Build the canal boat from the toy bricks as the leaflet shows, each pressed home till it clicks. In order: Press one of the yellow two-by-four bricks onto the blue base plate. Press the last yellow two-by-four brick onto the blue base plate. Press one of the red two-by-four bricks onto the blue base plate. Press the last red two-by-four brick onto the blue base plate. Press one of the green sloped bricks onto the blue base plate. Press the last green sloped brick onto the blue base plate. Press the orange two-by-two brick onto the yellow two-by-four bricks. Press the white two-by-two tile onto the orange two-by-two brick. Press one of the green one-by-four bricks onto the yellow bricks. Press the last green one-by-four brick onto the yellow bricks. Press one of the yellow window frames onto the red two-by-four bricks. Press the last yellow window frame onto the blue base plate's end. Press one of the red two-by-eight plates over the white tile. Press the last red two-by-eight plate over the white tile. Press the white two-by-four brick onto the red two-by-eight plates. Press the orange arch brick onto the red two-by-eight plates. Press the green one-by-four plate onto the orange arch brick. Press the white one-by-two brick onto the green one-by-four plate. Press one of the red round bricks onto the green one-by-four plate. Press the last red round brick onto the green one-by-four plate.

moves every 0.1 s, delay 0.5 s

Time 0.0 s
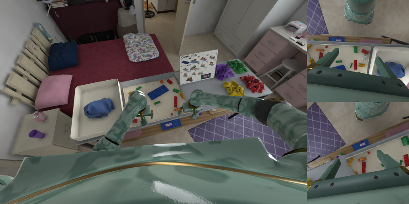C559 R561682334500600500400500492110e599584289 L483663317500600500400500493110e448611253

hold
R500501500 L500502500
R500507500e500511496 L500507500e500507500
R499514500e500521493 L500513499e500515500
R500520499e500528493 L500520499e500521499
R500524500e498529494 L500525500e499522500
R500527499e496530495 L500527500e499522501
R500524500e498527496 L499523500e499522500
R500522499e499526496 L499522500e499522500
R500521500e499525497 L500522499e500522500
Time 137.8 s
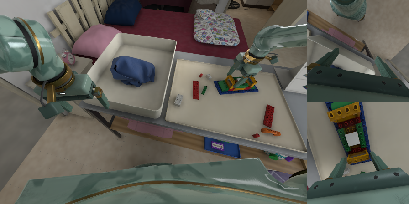C559 R605612350499600499506499400072e614518290 L447583294500600500400500493110e378539275

R532500461499483500500
R529501464499484500500
R527503466500484500500e513580451
R529506464500483500500
R532515463499483499500
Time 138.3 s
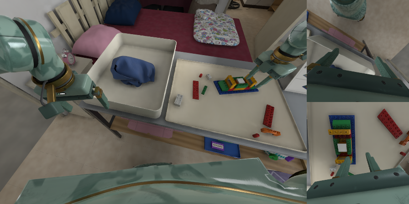C559 R618601334499600500534500406047e629517269 L447583294500600500400500493110e378540275

R527527468499483499500
R518536478499484499500
R510538487499486499500
R504532494500489499500
R502523497500492499500
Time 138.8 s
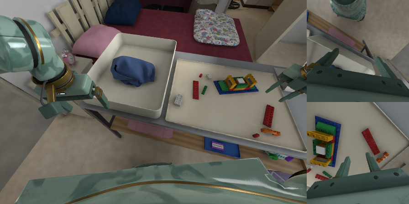C559 R634602316499600501560501420047e637549243 L447583294500600500400500493110e378540275

R501514499e494513500
R500506500500498500500e496508500
hold
hold
hold
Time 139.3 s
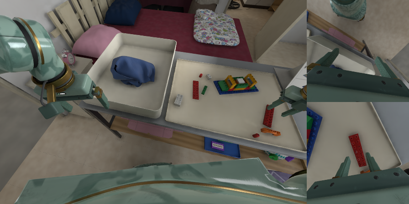C559 R642620306500600500580500440047e631569234 L447583294500600500400500493110e378540275

hold
R500506499
R500512498
R500511498
R500506499
R500503499
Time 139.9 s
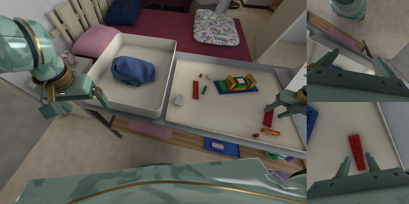C559 R642622306500600500582500442047e630571234 L447583294500600500400500493110e378540275

hold
hold
R500499500500500500475
hold
hold
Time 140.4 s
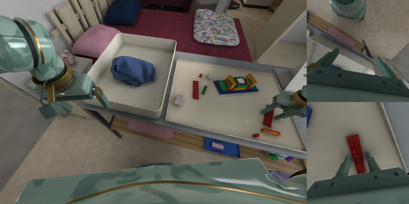C559 R642626305500600500582500442047e629574234 L447583294500600500400500493110e378540275

hold
hold
hold
R500484500500504500500
R499467502500510500500
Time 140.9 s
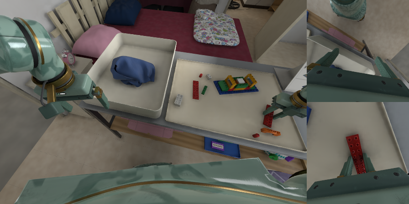C559 R642627305500600500582500442031e629574234 L447583294500600500400500493110e378540275

R495454507500515500500
R491452514500519500500
R484461527500521500500
R477474538500521500500
R480487535500518501500e506415541
R487493528501515500500e494402543
R490497526501513500500e484429543
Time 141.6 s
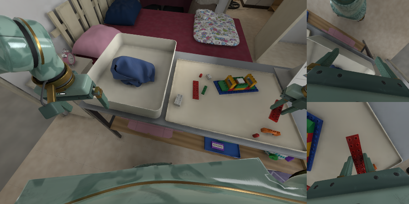C559 R641610308500600500569500427031e634561236 L447583294500600500400500493110e378540275

R485500530501513500500e481464542
R480500539501516500500
R476501544501518500500
R476502542501517500500
R481505533501515500500
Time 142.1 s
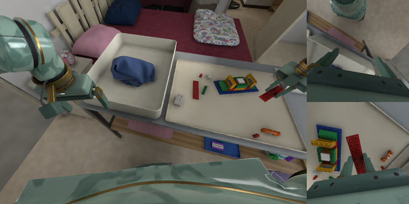C559 R632603323501600499545499411031e636528253 L447583294500600500400500493110e378539275

R488509521502511500500
R494510511501507500500
R498506504
hold
hold
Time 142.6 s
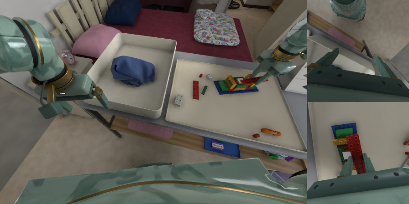C559 R621603343500600499518499402031e623515277 L447583294500600500400500493110e378539275

hold
hold
R500504499501500501500
R500508499502499501500
R501507499
R500503499
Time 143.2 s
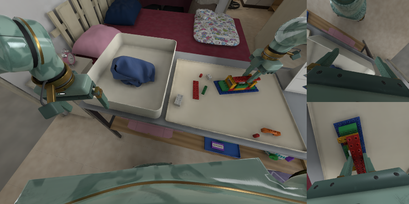C559 R619607347500600499509499400031e618516285 L447583294500600500400500493110e378539275

R500501499
hold
R500500500
hold
hold
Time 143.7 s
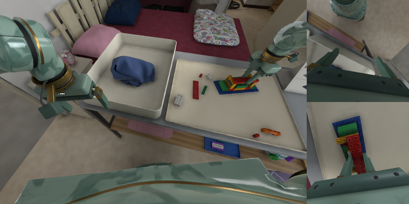C559 R619609347499600501510501400031e619518284 L447583294500600500400500493110e378539275

R500500501
R500501501
hold
R500502500
R500504500
R500506500
R500509500
R500511500
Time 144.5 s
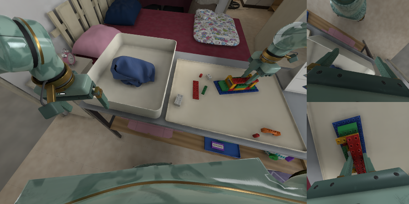C559 R619610347499600501510501400031e619518285 L447583294500600500400500493110e378539275

R500510500
R500509500
R500505500
R500501500
R500500500
R500499500
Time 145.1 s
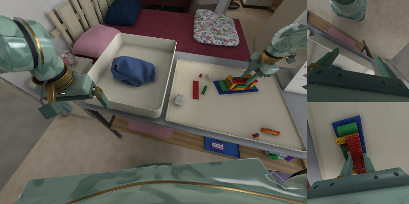C559 R619611348499600501510501400031e619519286 L447583294500600501400500493110e378540275

hold
hold
R500499500500500501510
hold
R500500499500500500500
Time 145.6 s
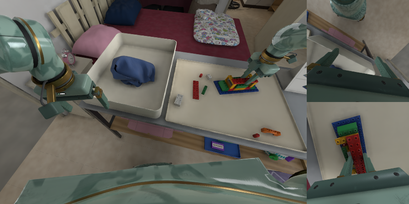C559 R619611347499600501510501400031e619518285 L447583294500600500400500493110e378539275

hold
hold
hold
R499486500500499500500
R495473499500496500500
R479473498500488500500
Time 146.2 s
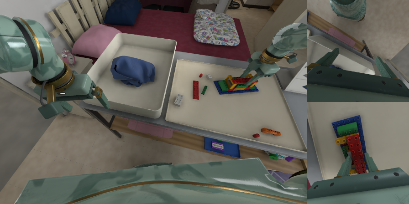C559 R619611347499600501509501400041e619519285 L447583294500600500400500493110e378539275

R463482498499479500500
R452490498499475500500
R449497498499474500500
R448499497500474500500
R448500497500475500500
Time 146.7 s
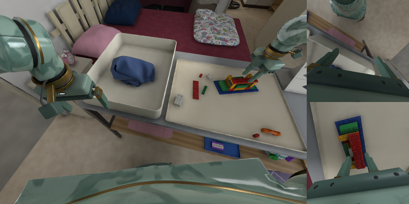C559 R615603347499600501517501401041e619514282 L447583294500600500400500493110e378539275

R448500497500475500500
R448501498500474500500
R450504498500474501500
R453511498500475501500
R463525498500476500500
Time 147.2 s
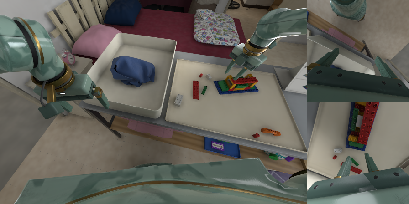C559 R589600346500600500560500420041e613510288 L447583294500600500400500493110e378539275

R475536498500477500500
R487538499500479501500
R496533499500483501500
R500525500501489500500
R500518500501494500500
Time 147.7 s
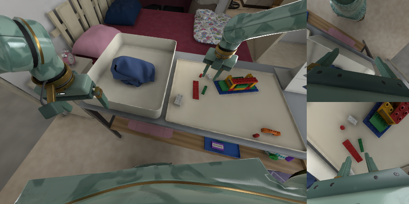C559 R566604346500600500587500451041e604510295 L447583294500600500400500493110e378539275

R500509500
hold
hold
hold
hold
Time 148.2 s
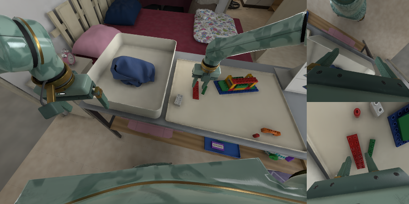C559 R561621345500600500598500480041e599521302 L447583294500600500400500493110e378539275

R499503499
R498506498
R499506499
R500504499
R500502499
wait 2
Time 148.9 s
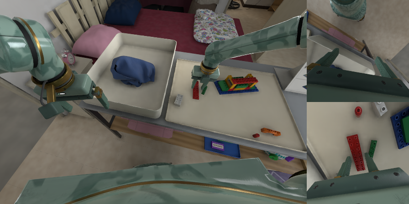C559 R560623345500600500598500480041e598523303 L447583294500600500400500493110e378539275

R500500500500500500475
hold
hold
hold
hold
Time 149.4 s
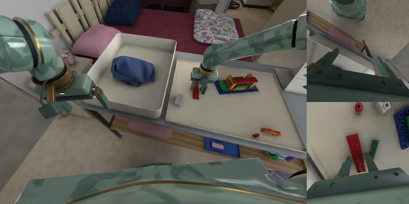C559 R560625345500600500598500480041e598524303 L447583294500600500400500493110e378539275

hold
R500484500500506500500
R502468500500513500500
R508455501500519500500
R516452502500524500500
R529461505500527500500
R542474507499527500500
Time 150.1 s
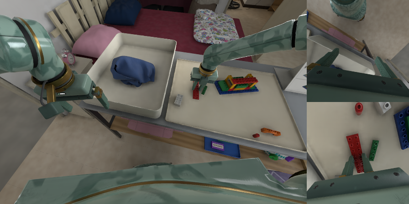C559 R560625345500600500598500480025e598524303 L447583294500600500400500493110e378539275

R551487509499527500500
R554495510500528499500
R555499510500527499500
R555499510500527499500
R554499509500527499500
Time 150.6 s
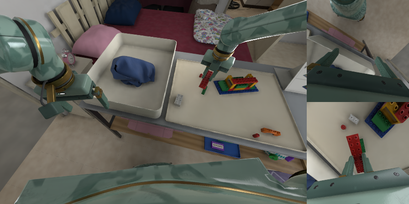C559 R569604347500600501582501443025e603512297 L447583294500600500400500493110e378539275

R552499509501526499500
R546501508501523499500
R538504506500519500500
R525508504500514500500
R513510502500509499500
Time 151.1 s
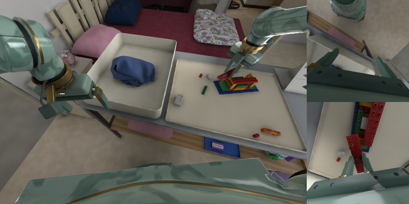C559 R597602352500600500545500411025e612513290 L447583294500600500400500493110e378539275

R505507501501504499500
hold
R500500500500500500500
hold
hold
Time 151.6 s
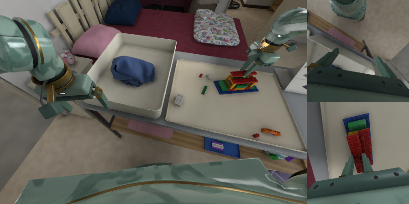C559 R617604355499600500511500401025e614518289 L447583294500600500400500493110e378539275

hold
R500501500
R500503500500500501500
R500505500
R500505499
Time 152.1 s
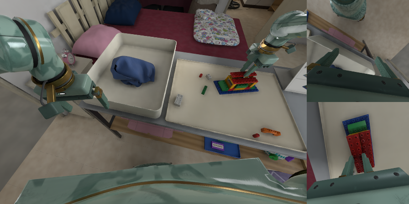C559 R618606356500600500509500400025e614519290 L447583294500600500400500493110e378539275

R500504499e498500502
R500503499
hold
hold
hold
hold
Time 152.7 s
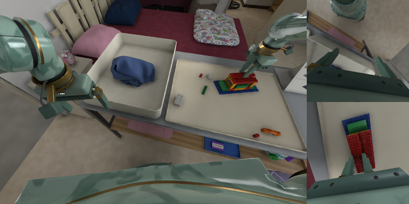C559 R618607356499600500509500400025e614521291 L447583294500600500400500493110e378539275

hold
hold
R500500499500500500510
R500500499500500500508
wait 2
R500499500
R500496500
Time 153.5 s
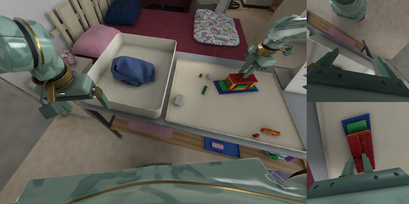C559 R618608356499600500509500400025e613521291 L447583294500600500400500493110e378540275

R501493500501500499500
R501494499
hold
hold
R500500500500500500476
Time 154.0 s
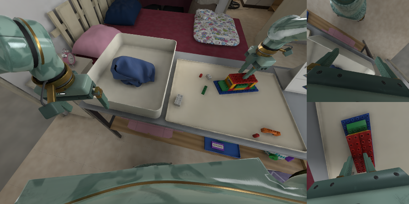C559 R618608355499600500509500400033e613520291 L447583294500600500400500493110e378540275

hold
hold
hold
hold
R500504499
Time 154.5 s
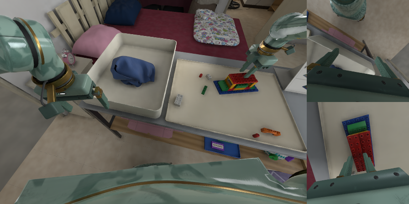C559 R618607355500600501509500400030e614519290 L447583294500600500400500493110e378540275

R500508499
R500509500
R500510500
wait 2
R500502499
R500496499
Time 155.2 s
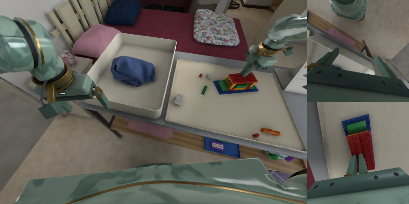C559 R618608356500600501509501400007e614520291 L447583294500600500400500493110e378540275

R500495500
hold
hold
hold
R500488499
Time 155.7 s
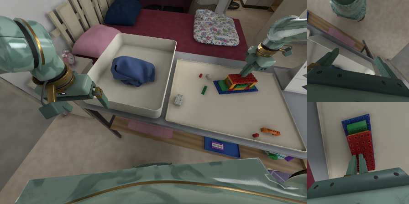C559 R618608356500600501509501400008e614521291 L447583294500600500400500493110e378540275

R500478499
R500482499
hold
hold
hold
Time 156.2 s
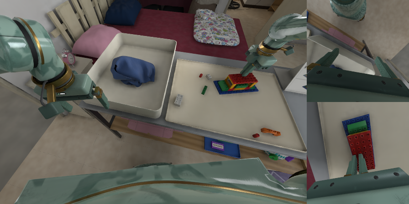C559 R618607356500600501509501400007e614520291 L447583294500600500400500493110e378539275

hold
B503504499
B509510498
B513516498
B514517498
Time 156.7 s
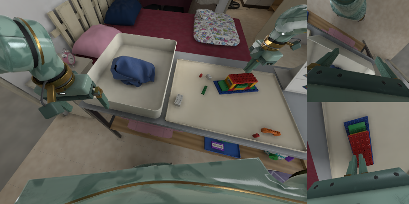C559 R618602355500600501509501400007e614517289 L447583294500600500400500493110e378540275

B511514498
B506507498
hold
hold
hold
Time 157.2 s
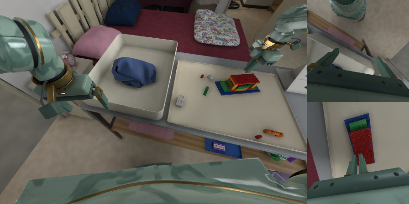C559 R618602355500600501509501400007e614517289 L447583294500600500400500493110e378540275

R499499500
hold
hold
R486501493500502500540
R471503487500505500540
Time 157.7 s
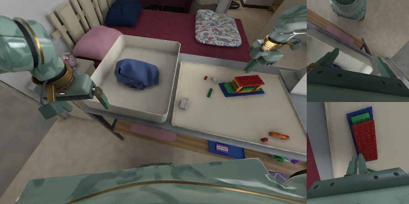C559 R618602355500600501509501400007e614517289 L447583294500600500400500493110e378540275

R458504481500507500540
R452505478500508500533
R450506477500509500500
R450506477500509500500e491487502
R449506477500509501500e492493504
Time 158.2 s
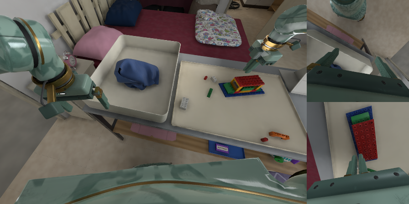C559 R616602355500600500508500400019e614516289 L447583294500600500400500493110e378540275

R449506477499509501500e494501506
R449506477499508501500e491502509
R449506477500508500500e490505511
R449506478500509500500e489508513
R449506478500509501500e487511515
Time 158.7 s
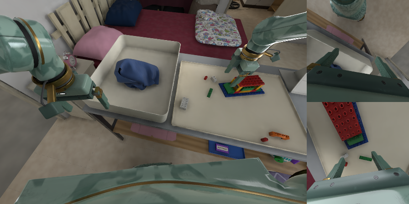C559 R592605344501600501493501400080e611507288 L447583294500600500400500493110e378540275

R450507478500509501500e483511517
R452508478500509501500e479510518
R459512481500508501500e480516517
R469517486500506501500e481518516
R483519493500504500500e486516512
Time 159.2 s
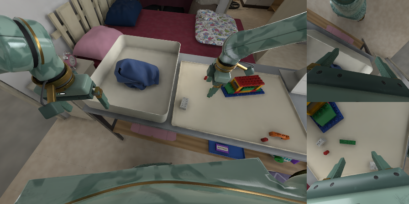C559 R562609331501600501476501403080e604510295 L447583294500600500400500493110e378539275

R493516497500503500500e493512507
R498510498
hold
hold
hold
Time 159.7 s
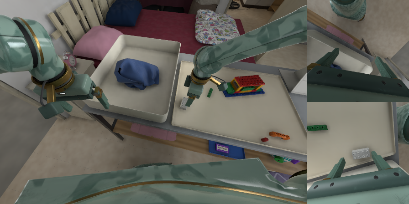C559 R542614323501600500464501407080e596515302 L447583294500600500400500493110e378539275

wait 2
R500508500
R500516499500500501500e500514503
R500514499e502515502
R500507500e502510501
R500502500
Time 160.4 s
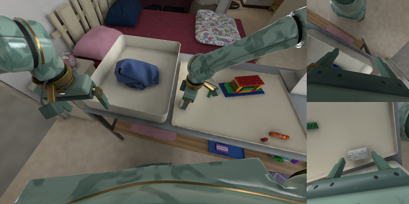C559 R540619322501600500462501408080e593519305 L447583294500600500400500493110e378540275

hold
hold
R500500499500500500474
hold
hold
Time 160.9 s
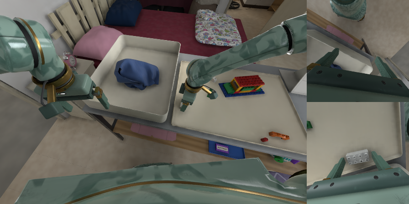C559 R540624322500600500462500408080e594523305 L447583294500600500400500493110e378540275

hold
hold
hold
R500483500500503500500
R502466501500507500500
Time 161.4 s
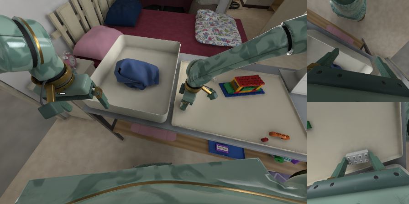C559 R540624322500600500462500408063e594523305 L447583294500600500400500493110e378539275

R507453502500512500500
R514450503500516500500e517469480
R527458508499518500500e525477476
R540470512499518499500e531488474
R550485515499518499500
R554495516500518499500
R556500517500518500500
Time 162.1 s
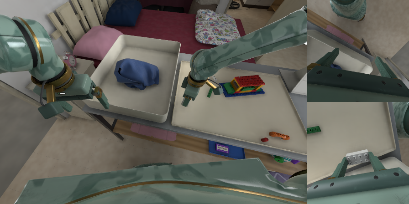C559 R541612322500600501453500412063e597515302 L447583294500600500400500493110e378539275

R556500517500517499500e525512479
R556499517500517499500e521511481
R556499517501518499500e517509483
R556499517501518499500e514508485
R556500517500517499500e510509490
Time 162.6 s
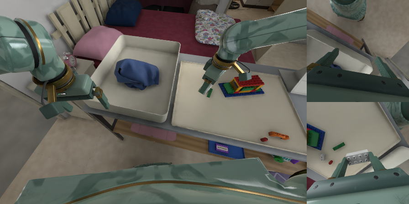C559 R562599329500600500428500431063e612510289 L447583294500600500400500493110e378540275

R555500517500517499500
R553500516500517499500
R548501514500515499500
R541504512500513499500
R527509509501510499500
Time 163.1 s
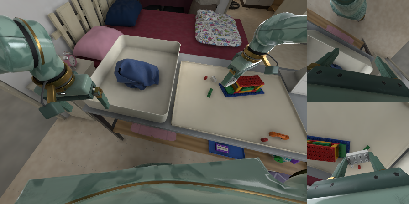C559 R594599338499600500408500460063e623516278 L447583294500600500400500493110e378540275

R515511505501506499500
R506507501500503499500
R502502500
R500500500
hold
